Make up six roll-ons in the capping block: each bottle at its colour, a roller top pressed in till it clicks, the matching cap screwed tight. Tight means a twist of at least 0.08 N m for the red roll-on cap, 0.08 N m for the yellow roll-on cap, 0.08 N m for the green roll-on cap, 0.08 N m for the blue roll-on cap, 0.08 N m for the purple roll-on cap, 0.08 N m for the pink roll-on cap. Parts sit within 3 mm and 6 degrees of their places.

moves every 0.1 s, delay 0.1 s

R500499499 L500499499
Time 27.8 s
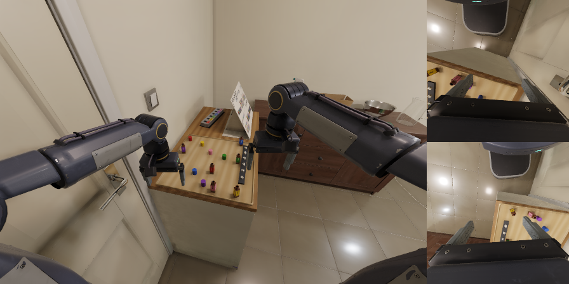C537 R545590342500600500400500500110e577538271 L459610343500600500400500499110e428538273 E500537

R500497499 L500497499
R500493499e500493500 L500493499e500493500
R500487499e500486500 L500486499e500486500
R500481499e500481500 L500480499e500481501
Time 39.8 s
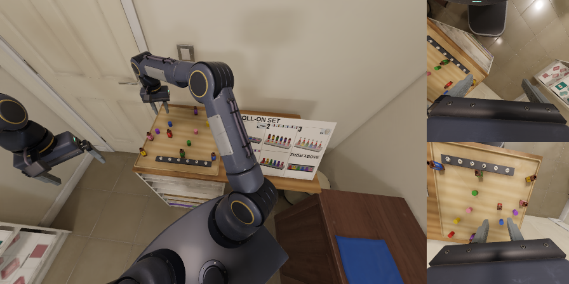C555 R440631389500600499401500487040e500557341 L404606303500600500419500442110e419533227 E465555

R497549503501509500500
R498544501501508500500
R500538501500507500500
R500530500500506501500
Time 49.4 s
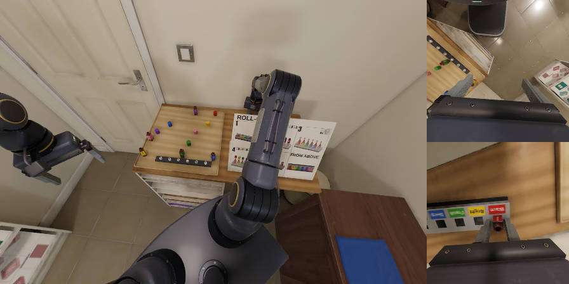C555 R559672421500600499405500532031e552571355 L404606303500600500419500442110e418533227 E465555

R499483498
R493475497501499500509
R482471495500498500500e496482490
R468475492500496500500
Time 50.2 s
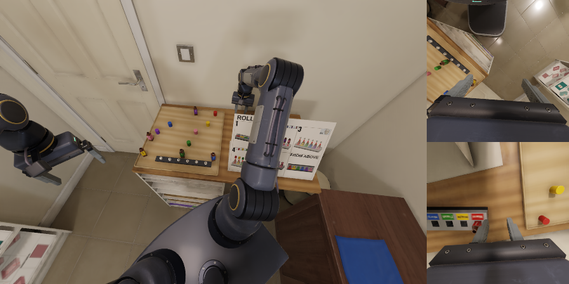C555 R537659416500600500402500522040e546560349 L404606303500600500419500442110e418533227 E465555

R448498481500492500500
R449499481500492500500
R449499480500493500500
R449499479500493500500
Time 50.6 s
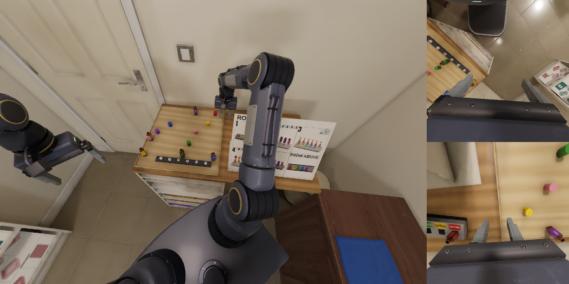C555 R514658408500600500401500511040e538556347 L404606303500600500419500442110e418533227 E465555

R449499478500492501500
R450499478500492501500
R450499478500493500500e480501500
R449499477500493500500
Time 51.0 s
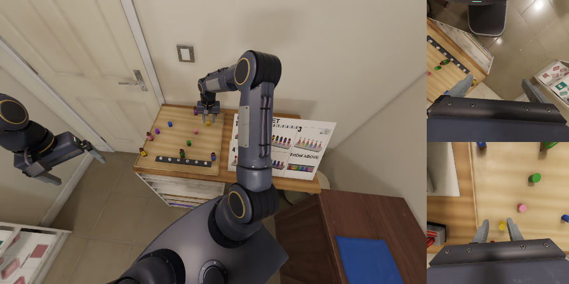C555 R492658399500600500400500499040e529554345 L404606303500600500419500442110e418533227 E465555

R451500477500493500500
R451499477500492500500
R451499476500492500500
R451499476500493501500
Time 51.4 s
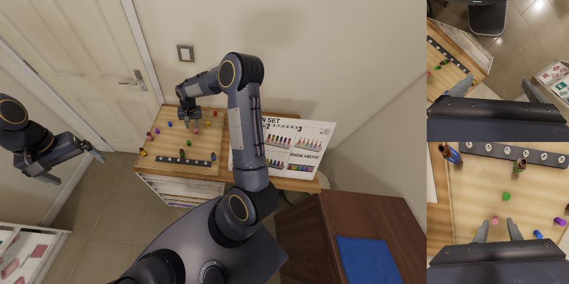C555 R470658389500600500401500488040e518554345 L404606303500600500419500442110e418533227 E465555

R452499476500493501500
R451499476500492500500
R450499476500493500500
R450500476500493500500
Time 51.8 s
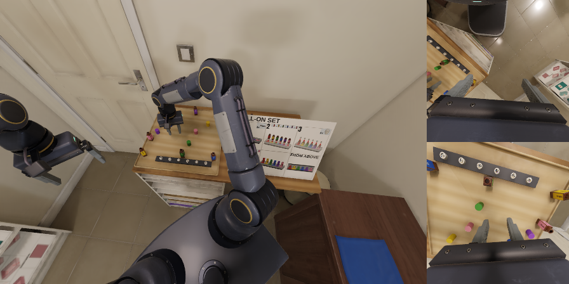C555 R449658379500600500403500477040e506556343 L404606303500600500419500442110e418533227 E465555

R451500476500492500500
R451500477500492501500
R450500477500493501500
R455501479500493500500
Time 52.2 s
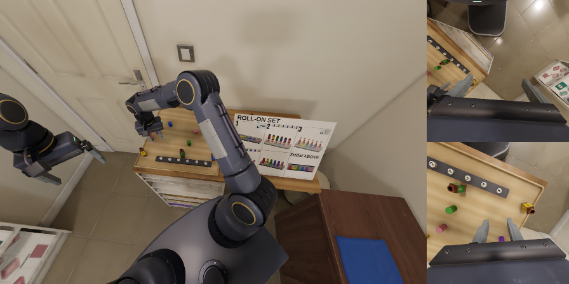C555 R427658369500600500406500466040e492562340 L404606303500600500419500442110e419533227 E465555

R459502481500493500500e471522494
R467504486500495501500
R478507491500496501500
R489507495
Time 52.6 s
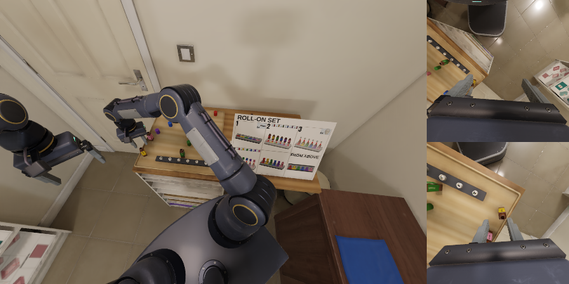C555 R410660362500600500409500458040e479570337 L404606303500600500419500442110e419533227 E465555

R496506497
R500504499
hold
hold
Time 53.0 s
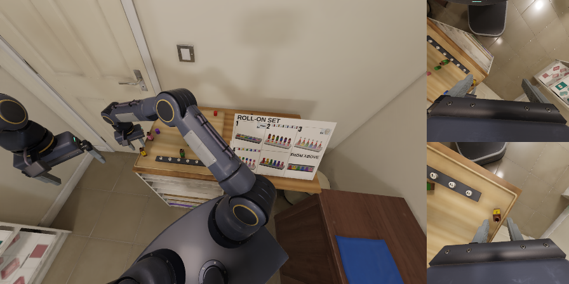C555 R408663361500600500410500457040e476573336 L404606303500600500419500442110e419533227 E465555

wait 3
R502499500
hold
R502500500
hold
hold
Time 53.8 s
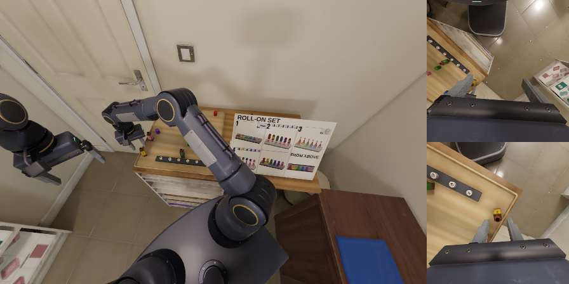C555 R408663361500600500410500457040e477573337 L404606303500600500419500442110e419533227 E465555

R501505499500499500500
R501512499500498500500
R502518500
R502521500
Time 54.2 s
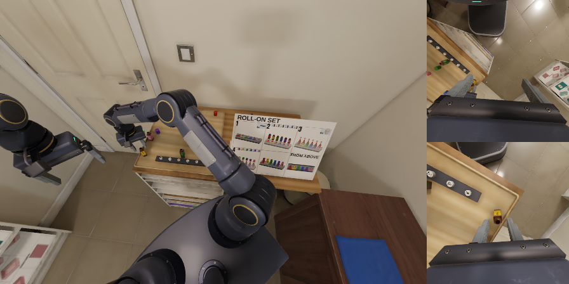C555 R408666361500600500411500455040e476574337 L404606303500600500419500442110e419533227 E465555

R501517499
R501510500
R501505500
hold
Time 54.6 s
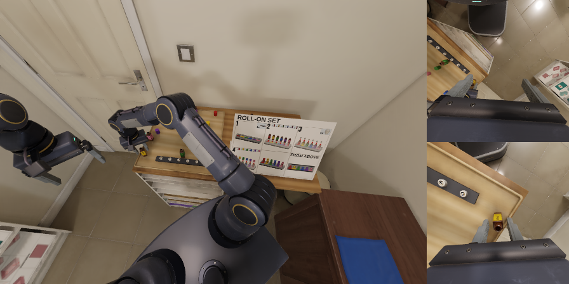C555 R408673361500600500411500455040e474578338 L404606303500600500419500442110e419533227 E465555

hold
R501499499500500500460
hold
hold
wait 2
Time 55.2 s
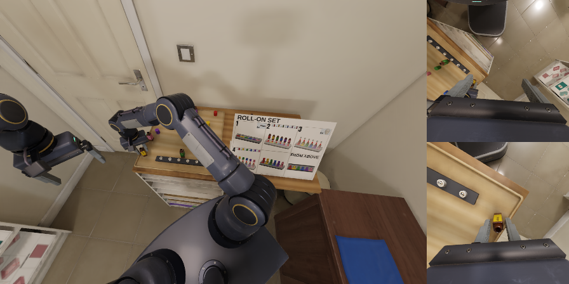C555 R408673361500600500411500455026e474578338 L404606303500600500419500442110e419533227 E465555

hold
hold
hold
R501489500500501500500
R502477500500502500500
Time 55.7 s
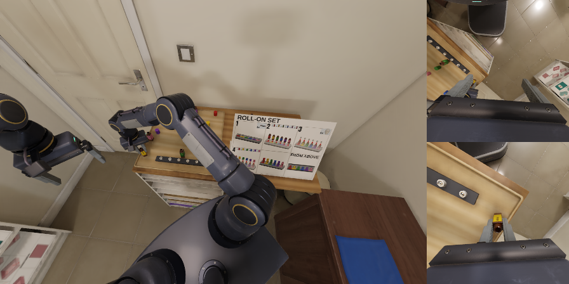C555 R408673361500600500411500455020e474578338 L404606303500600500419500442110e419533227 E465555

R504463500500504500500
R507454501500506500500
R514451505500506500500
R523454508500506500500
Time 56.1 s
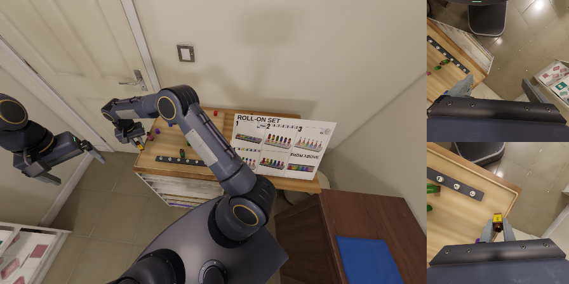C555 R410659361500600500408500461020e478570336 L404606303500600500419500442110e419533227 E465555

R534465512500506500500
R543477517500506500500
R549489520500505500500
R550497521500505499500e535487509
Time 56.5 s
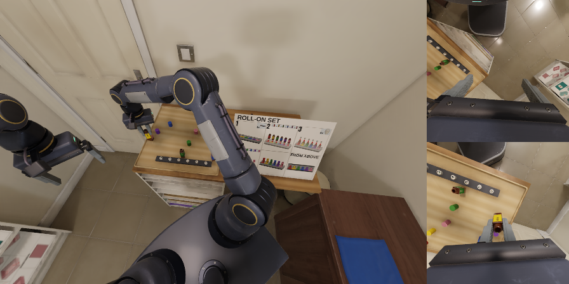C555 R426643368499600500405499470020e491558336 L404606303500600500419500442110e419533227 E465555

R550499522500506499500
R551499523500506500500
R551499523500506500500
R550499523500506500500
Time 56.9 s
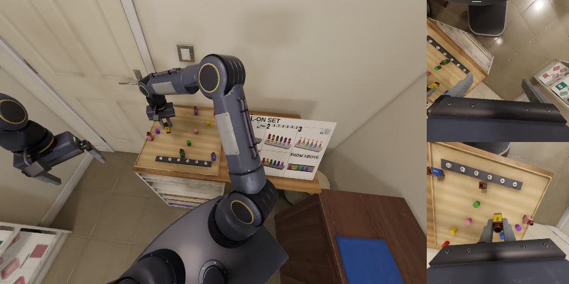C555 R448643378500600500402500478020e506552339 L404606303500600500419500442110e418533227 E465555

R550499524500506500500
R549499523500506500500
R549500523500506499500
R550500523500506499500
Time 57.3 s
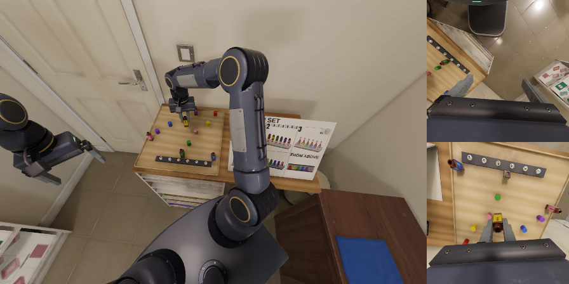C555 R469643389500600500401500487020e519549340 L404606303500600500419500442110e418533227 E465555

R550499523500506500500
R549499522500506500500
R549499521500506500500
R549499520501505500500
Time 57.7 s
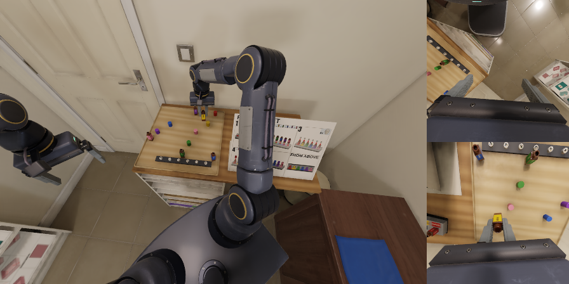C555 R491643399500600499400500497020e528549340 L404606303500600500419500442110e418533227 E465555

R550499519501505499500
R551499518500506499500
R552499518500506500500
R552499516500506500500
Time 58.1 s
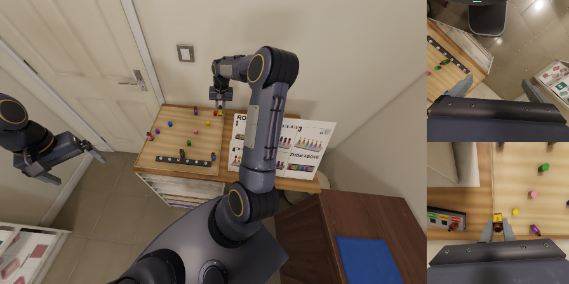C555 R513643408500600500400500505020e536550341 L404606303500600500419500442110e418533227 E465555

R553499514500506500500
R554499512501506500500e520508504
R554499510501506500500
R553498508500506500500
